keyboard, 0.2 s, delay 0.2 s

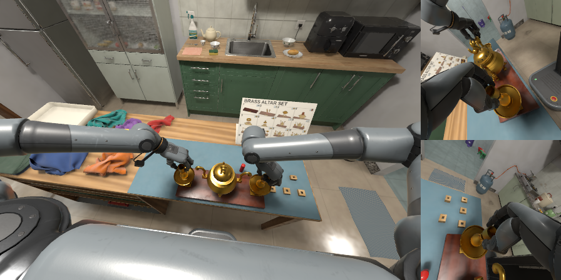R 234 563 234, -1 100 -1, 80 1 -60, 30, tips 17 23 123, 26 69 125, 6 70 125, -13 40 66. L -130 564 278, -1 100 -1, -100 -1 5, 29, tips 17 -24 124, 26 -70 125, 6 -70 125, -13 -40 66. Base. Camera 772, 0 80 61, 100 0 0

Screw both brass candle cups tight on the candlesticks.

R> s1 x8 thumb 0 2 1 index 1 1 0 middle 0 2 -1 L> x19 thumb 0 -2 -1 index 0 5 -1 middle 0 0 -1
